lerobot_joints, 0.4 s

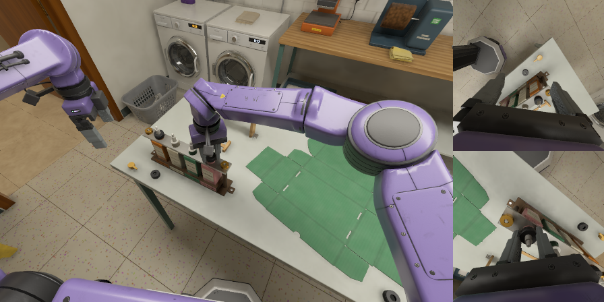R joints 109 -6 69 69 90 91 -162, 486 109 163, 0 0 -100, -40 92 0, 32. L joints 151 69 36 102 -35 -112 -12, 464 402 256, 0 0 -100, 95 31 0, 93. Torso joints 799. Base. Camera 125 10 649, 62 8 -78, 13 -99 0
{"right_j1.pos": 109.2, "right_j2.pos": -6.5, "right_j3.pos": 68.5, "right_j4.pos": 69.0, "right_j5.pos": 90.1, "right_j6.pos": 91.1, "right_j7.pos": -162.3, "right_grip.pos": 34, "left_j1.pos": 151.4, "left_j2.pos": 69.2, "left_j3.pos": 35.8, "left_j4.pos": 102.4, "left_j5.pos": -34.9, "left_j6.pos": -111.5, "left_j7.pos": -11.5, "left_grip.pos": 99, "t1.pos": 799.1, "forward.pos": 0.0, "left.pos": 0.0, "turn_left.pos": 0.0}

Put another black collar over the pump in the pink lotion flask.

{"right_j1.pos": 109.8, "right_j2.pos": -6.8, "right_j3.pos": 67.7, "right_j4.pos": 68.9, "right_j5.pos": 91.6, "right_j6.pos": 90.4, "right_j7.pos": -104.1, "right_grip.pos": 24, "left_j1.pos": 151.4, "left_j2.pos": 69.1, "left_j3.pos": 35.8, "left_j4.pos": 102.3, "left_j5.pos": -34.7, "left_j6.pos": -111.6, "left_j7.pos": -11.5, "left_grip.pos": 99, "t1.pos": 798.0, "forward.pos": -0.1, "left.pos": 0.0, "turn_left.pos": 0.0}
